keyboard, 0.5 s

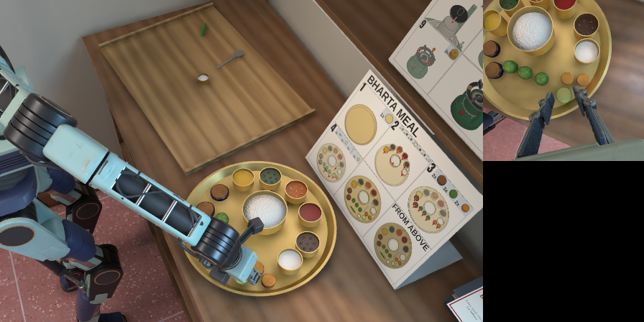R -8 1102 550, 16 95 26, 86 0 -51, 47. Base. Camera 1151, -1 79 62, 100 1 0

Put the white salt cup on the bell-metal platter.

> a12 r39 w72 k1 e1
